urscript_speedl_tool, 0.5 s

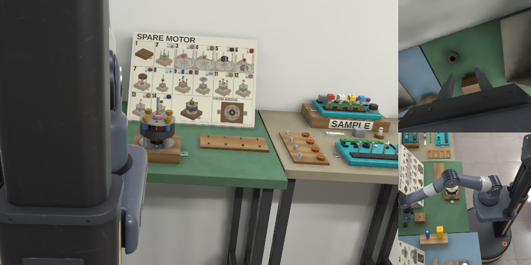R -326 415 1334, 1 100 0, 100 -1 1, 49. Base. Camera 491, 3 38 92, 100 -7 0

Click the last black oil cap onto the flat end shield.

speedl(in_tool([0.061, -0.044, 0.066, 0.00, 0.00, 0.00]), a=5)
rq_move(141)
set_base([0.000, 0.000, 0.000])
